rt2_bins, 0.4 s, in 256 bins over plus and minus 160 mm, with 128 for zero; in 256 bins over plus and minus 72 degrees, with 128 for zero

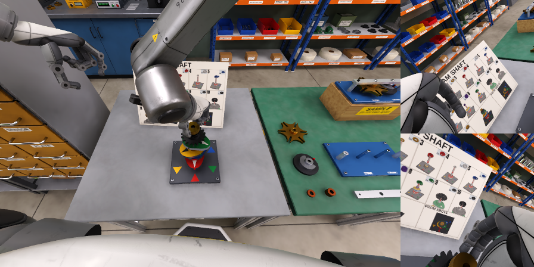R 434 63 235, 0 0 -100, 92 -39 0, 42, tips 14 21 134, 26 79 135, 7 79 135, -11 43 71. L 459 335 368, -11 -20 -97, -89 46 0, 34, tips 14 -16 125, 16 -86 126, 7 -47 80, -11 -44 71. Base. Head 6 53. Camera 128 10 615, 60 6 -80, 10 -100 0

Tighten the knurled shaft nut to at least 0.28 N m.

0 128 128 128 129 128 75 172 128 130 128 128 124 128 128 127 128 128 128 128 128 128 128 128 128 128 172 128 128 128 128 128 128 128 128 128 128 128 128 128 128 128 128 128
